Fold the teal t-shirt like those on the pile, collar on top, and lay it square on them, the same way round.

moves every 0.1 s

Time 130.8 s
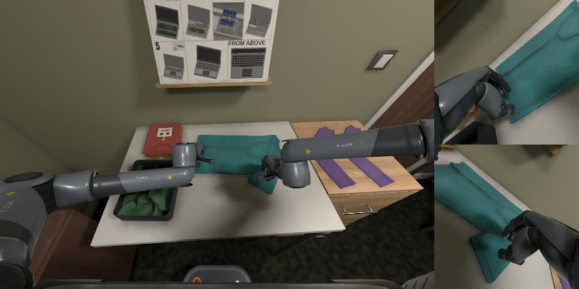C549 R551644336500600505504495600029t517524623i526569625m506569624r485569621e611535284 L479644356500600504496504400028t517476623i526431625m506431624r485431621e399580287 E500549

R495508482 L500506489
R496507485 L500505491
R498504492 L500504495
R499501497
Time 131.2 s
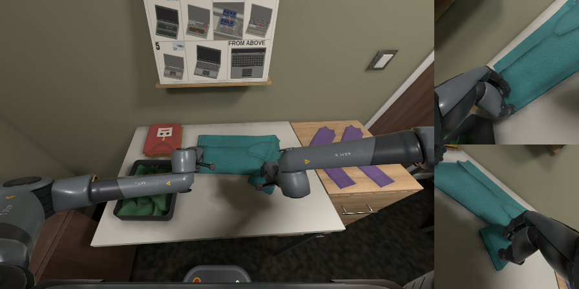C549 R550646331499600505504495600029t517524623i526569625m506569624r485569621e611537284 L479646353500600504496504400028t517476623i526431625m506431624r485431621e398581285 E500549

L500500500
hold
hold
R500502500 L500501500
R500504499 L500503501
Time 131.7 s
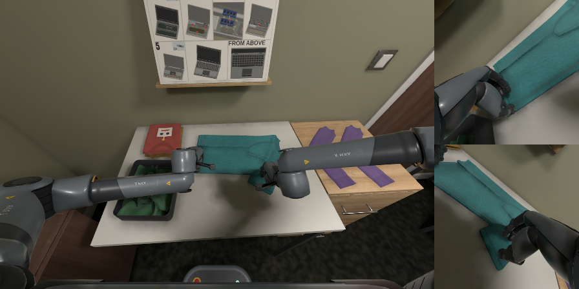C549 R550646331499600504504496600029t517524623i526569625m506569624r485569621e611537285 L479646353500600504496504400028t517476623i526431625m506431624r485431621e398581285 E500549

R500505499 L500505501
R500505499 L499506501
R500506499 L500506501
R500507499 L500506501
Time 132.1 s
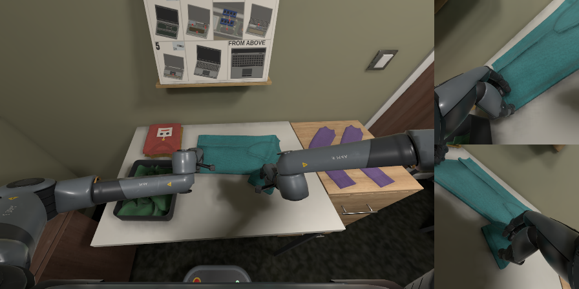C549 R550649331499600504504496600029t517524623i526569625m506569624r485569621e611539285 L479649354500600504496504400028t517476623i526431625m506431624r485431621e399582285 E500549

R500507499 L499507502
R500506499 L499507502
R499506499 L500506501
R499506499 L500506501
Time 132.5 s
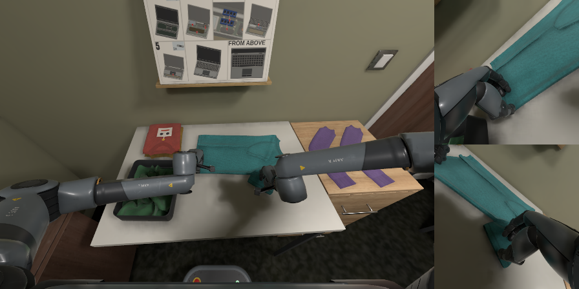C549 R549652330499600504504496600029t517524623i526569625m506569624r485569621e610541286 L479652355500600504496504400028t517476623i526431625m506431624r485431621e400584285 E500549

R500505499 L500505501
R500504499 L500504501
hold
L499505500
Rt500499501
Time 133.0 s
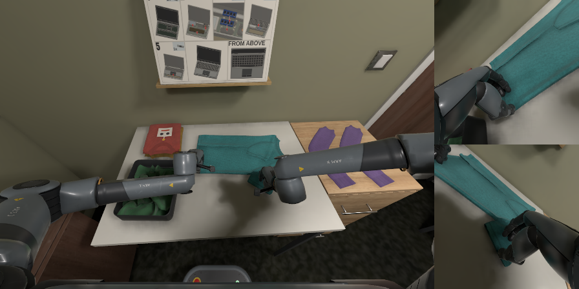C549 R549653330499600504504496600027t516525623i526569625m506569624r485569621e610542287 L479652355500600504496504400029t516476623i526431625m506431624r485431621e400584286 E500549

hold
Rt501500501i500497500m500498500r500497500 Lt501498500i500502500m500502500r500502500
Rt501504500i500495500m500495500r500495500 Lt501496500i500504500m500504500r500504500
Rr500495500 Li500505500m500504500r500504500
Rt500504500i500495500m500495500r500495500 Li500505500m500504500r500504500
